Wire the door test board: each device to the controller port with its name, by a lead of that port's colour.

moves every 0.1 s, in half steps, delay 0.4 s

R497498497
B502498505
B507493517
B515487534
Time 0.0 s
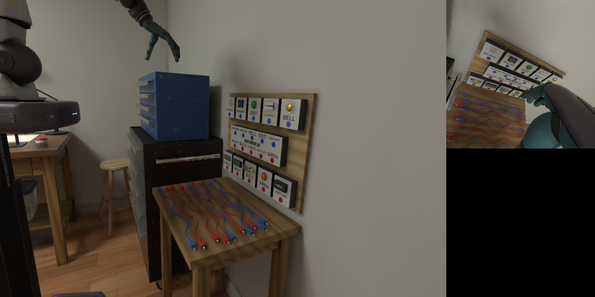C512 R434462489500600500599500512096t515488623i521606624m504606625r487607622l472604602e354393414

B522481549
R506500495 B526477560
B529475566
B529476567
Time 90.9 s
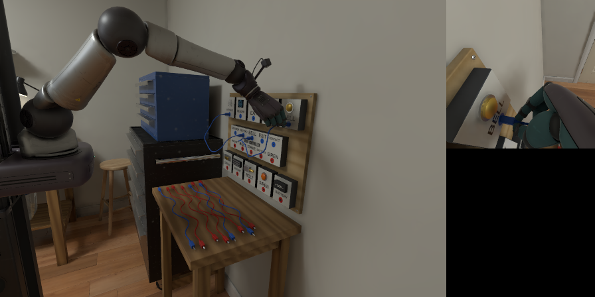C512 R549519439553571547544524414000t513541623i516556625m506544563r490542557l478541551e443467380

R431504459499510498500t500492501m500500502r500499505l500500503
R410522448497518497500i499502500m500500502
R401546440495526497500t500500501e452460478
R400572441495534497500t500501500i500499500m500500502
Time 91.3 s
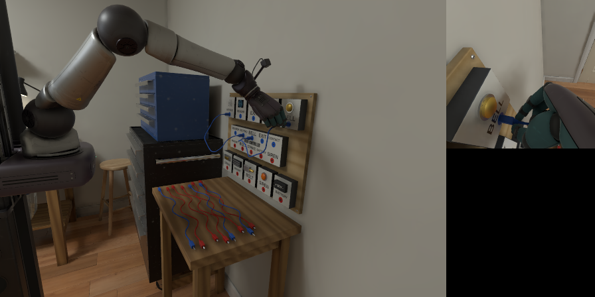C512 R548519439553571547545525414004t515533624i516561625m507544571r490541563l479539557e441464378

R402590444492538497500t500501500
R407604453492542497500
R413612463492544497500
R424622476492546497500e555538540
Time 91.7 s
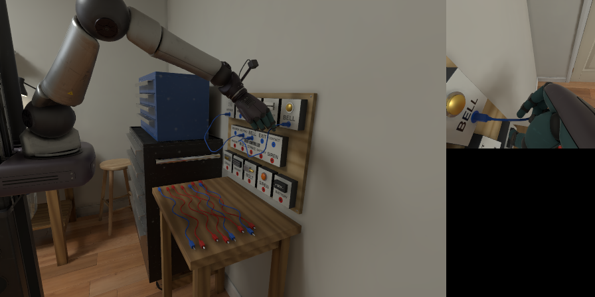C512 R534523430559570540536522409011t515528625i515565625m507544573r490540566l479539559e432457374

R433628486490546498500e576562548
R443636498490546498500
R454638511490548498500
R464640520489548499500
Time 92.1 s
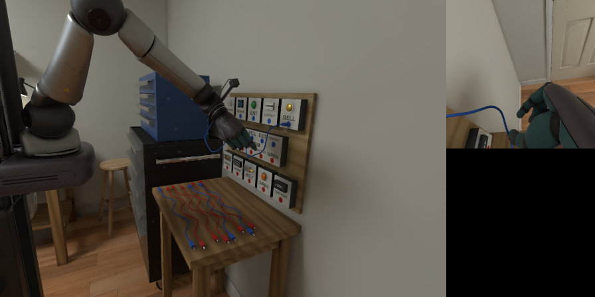C512 R520540422567570523514518403010t515529624i515565625m507543574r490540566l479539559e435458378

R475638529489550499500
R492634536489550502500e575640599
R508626540489550502500e560646601
R528612548489550502500
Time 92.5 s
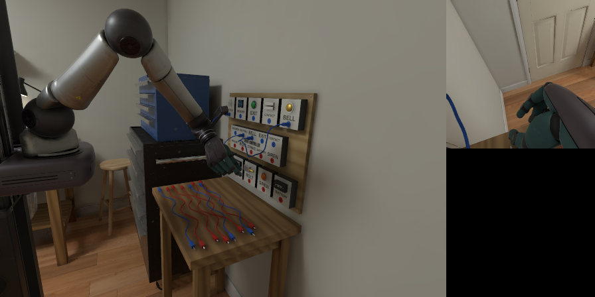C512 R512562421571570501488513402010t515529624i515565625m507543574r490540566l479539559e450473388

R547594555491550502500
R560578554491546502500
R566564549494540502500
R560554533494532502500
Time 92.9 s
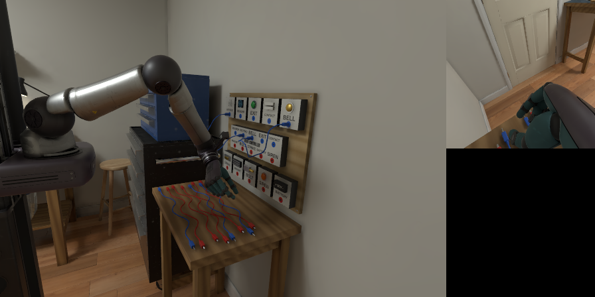C512 R511584426567570477461507408010t515529624i515565625m507543574r490540566l479539559e461495405

R547548515496522501500
R531538500
R517522496
hold
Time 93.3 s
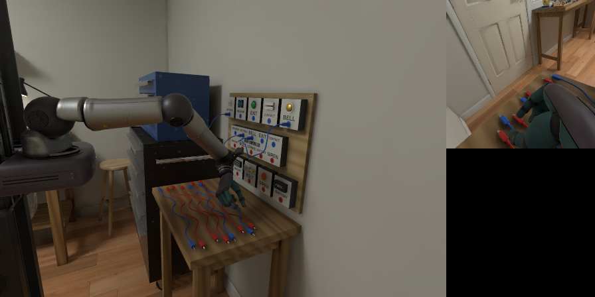C512 R520597434558570457439502420010t515529624i515565625m507543574r490540566l479539559e462517423

R503500497502500499500
hold
hold
hold
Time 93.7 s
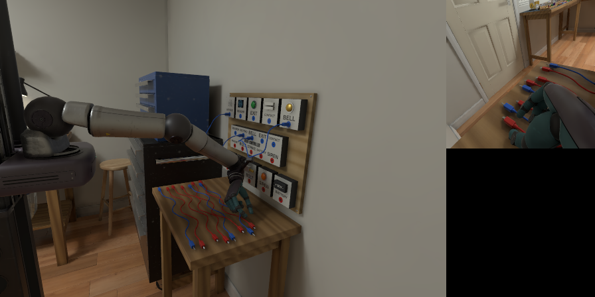C512 R525603435554569452434500425010t515529624i515565625m507543574r490540566l479539559e460526429

R503506479
R506516461500498500500
R507526459
R505530472
R502526487
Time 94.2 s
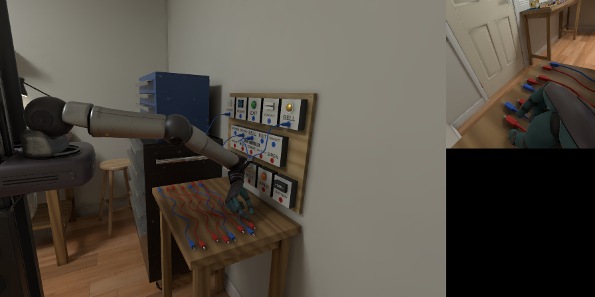C512 R525603435554569452434500425010t515529624i515565625m507543574r490540566l479539559e460526429

R500520494
R500512497
hold
hold
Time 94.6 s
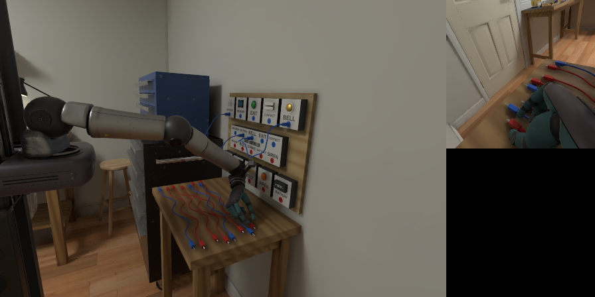C512 R527607430554569453434500425010t515529624i515565625m507543574r490540566l479539559e460527426

hold
hold
Rt499504500i500496500
hold
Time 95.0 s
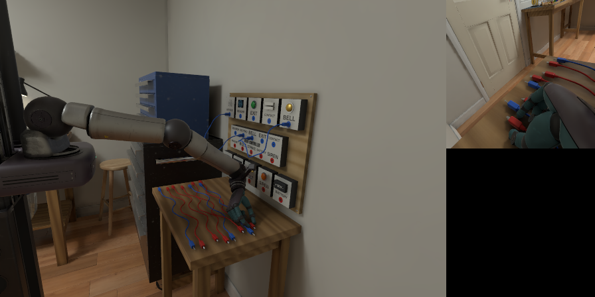C512 R527609429555569453434500425010t516529624i515565625m507543574r490540566l479539559e460529427

Rt499504500
Rt499505500i500496500
Ri501496500
Rt499505500
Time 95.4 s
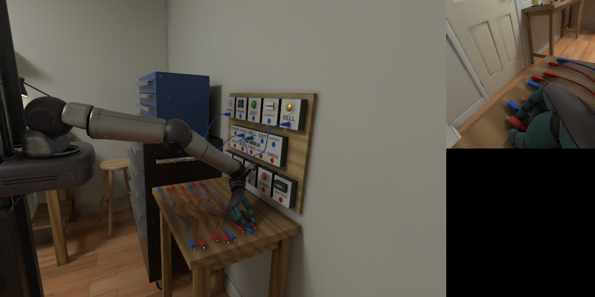C512 R527609429555569453434500425008t516530624i515564625m507543574r490540566l479539559e460529427

Rt499502499i500499499
Rt499509497i501492497m500500499r500500499l500500499
Rt500516494i502485494m500500497r500500497l500500497
Rt501518493i503484494l501500497
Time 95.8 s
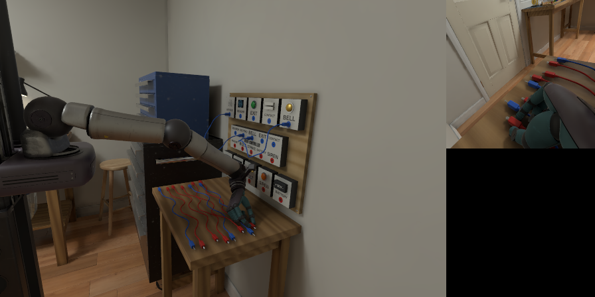C512 R527609429555569453434500425003t516534625i516560625m507544574r490540566l479539559e460530427

R499496498t500510497i502490497m500500497r500500497
R500480500500494500500t500507498i501492498m500500497r500500497l501501498
R500462500502486499500m500500497l501500498
R504450502503476497500m500500497r500500497l500500498
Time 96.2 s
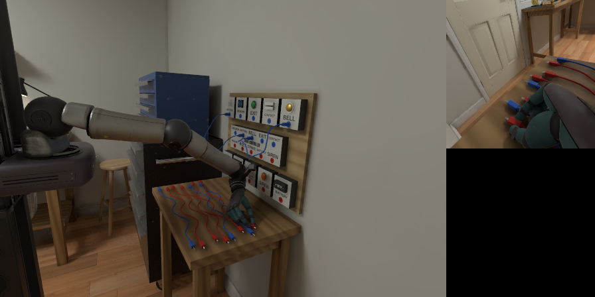C512 R527610429555569453434500425001t516536624i516559625m507544573r490540565l478539558e460530427

R507446502506470498500m500500497r500500497l500500498
R512450505507462496500
R518454508509458498500t501509497i501491497m500500497r500501497l500501498
R522458510509454498500t501508498i501492497m500500497l500501498
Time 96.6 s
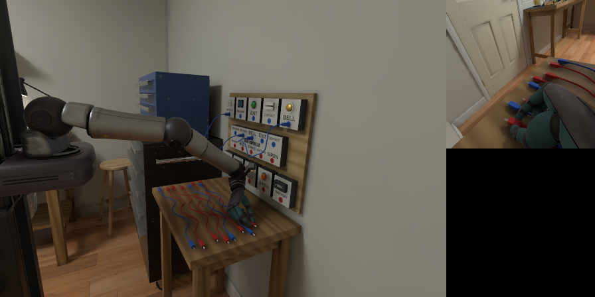C512 R527606430557569455438501422000t516536624i516559625m507544569r490540561l479540555e461523424

R525462513509454498500
R526462518510452499500m500501498r499501499l500501499
R528462521510452499500
R529462525510452499500
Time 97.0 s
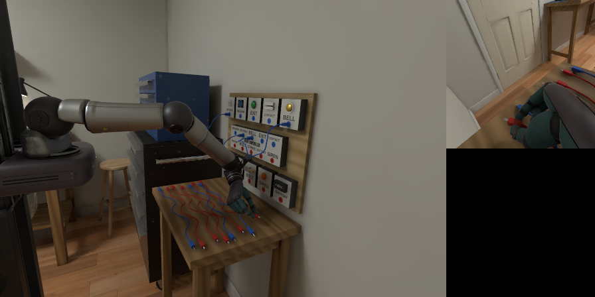C512 R530599431566570471455505411000t516536624i516559625m507544565r491540558l479540553e463511416

R529462528510452499500r500502499
R521462534510454499500
R510460542511452501500
R489460554510452502500
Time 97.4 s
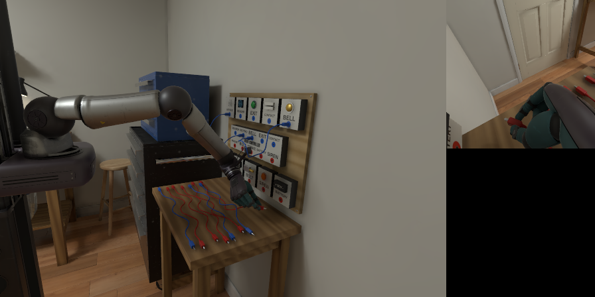C512 R535593435571570493480510402001t516536624i516559625m507545563r490541557l478541551e462501410

R468462570510452502500e487454472
R445470584508456503500e488462486
R430480594507460502500e490470501
R424492602507462502500e495482515
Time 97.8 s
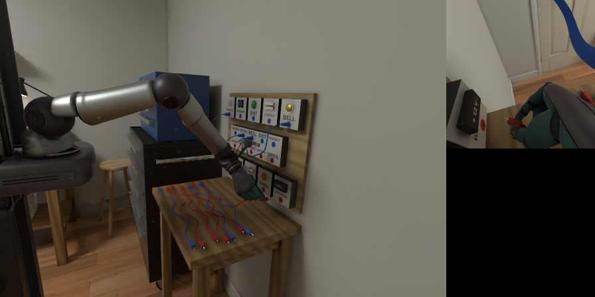C512 R538587442570570516506516401001t516536624i516559625m507545563r490543556l478542551e460493404

R425504606507462502500
R435516608507462505500
R451524603507464505500t502508498
R476528592505470503500
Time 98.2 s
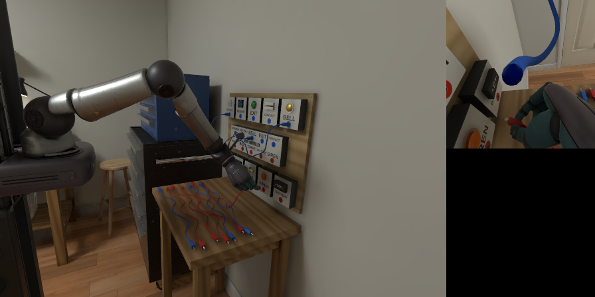C512 R530583456563570535530520407001t516536624i516559625m507545563r490543556l478542551e458487403

R498526578504476502500
R515522558503484503500
R523516539501490502500
R518508521
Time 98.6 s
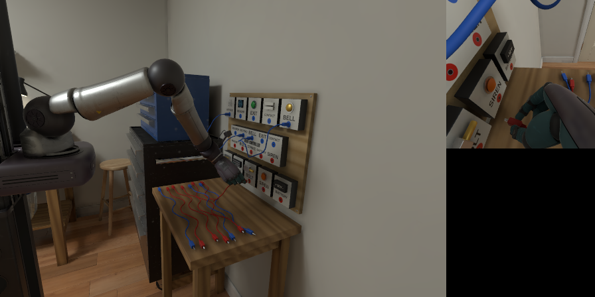C512 R520585474552570549548524415001t516536624i516559625m507545563r490543556l478542551e459489408

hold
hold
hold
hold
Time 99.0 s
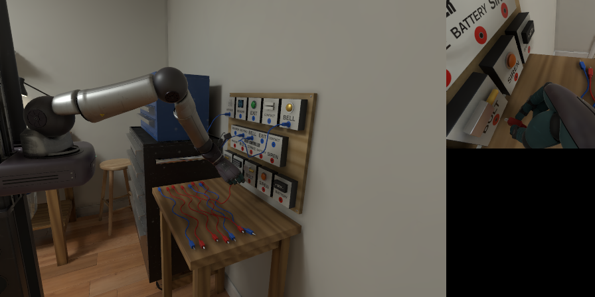C512 R522589484547569555555526420001t516536624i516559625m507545563r490543556l478542551e460493412

R503500500503498495500
R504502502505496490500
R505506503
R505506503503498495500
R508506503
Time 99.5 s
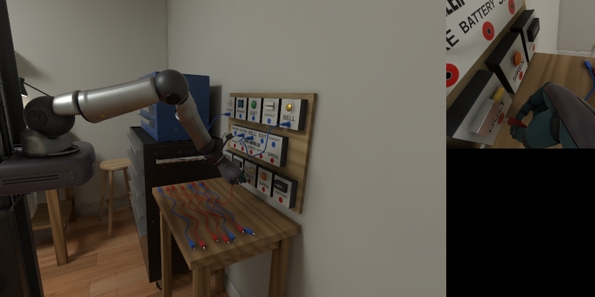C512 R523589485547569555555526421001t516536624i516559625m507545563r490543556l478542551e460493413

R508506503
R505502503
R504500505
hold
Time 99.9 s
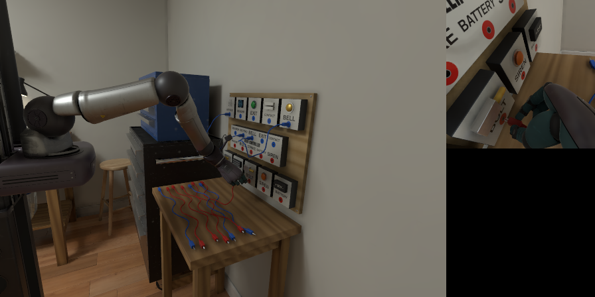C512 R524590486548566557558525422001t516536624i516559625m507545563r490543556l478542551e460495413

Rt503509497i501491497
R501498502t503511496i501489496
Rt503513495i502487495
Rt503515495i502485495
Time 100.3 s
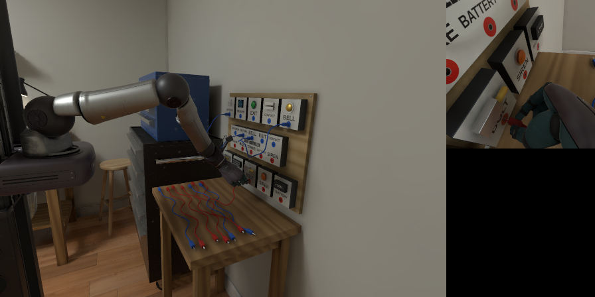C512 R525591486549566557558525422001t516536624i516559625m507545563r490543556l478542551e461496414

Rt503516494i503484494
R503498503t504522491i504478491
R504498507i504477490
R508500512t504523491
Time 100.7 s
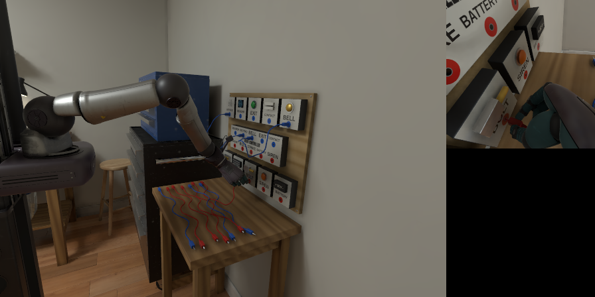C512 R525591486549566557558525422000t516536624i516558625m507545563r490543556l478542551e461496414

R510500515i503476489
R513498518t504522491
R514498520
R514498520
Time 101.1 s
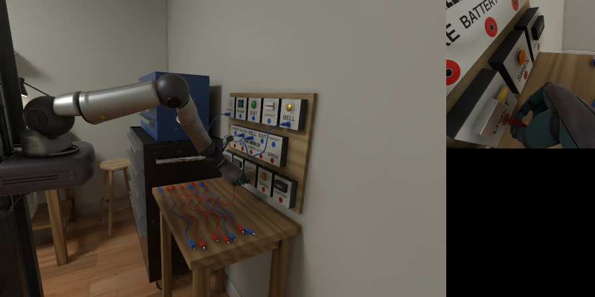C512 R526591486549566557557525422000t517537624i518559625m507545563r490543556l478542551e461496414

R513500518t503522490
R511502516
hold
hold
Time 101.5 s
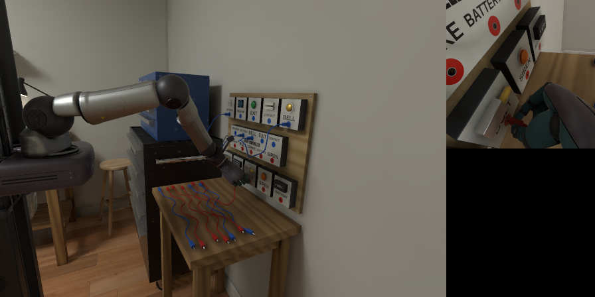C512 R527591487549566557557525422000t515538624i516559625m507545563r490543556l478542551e461497415

hold
R502500506t501511496i502487496
R499498498500500500500t500500501i500499500
R485496492t500498500i500502500e500494484
R469492485500498500500t500496500i500504500
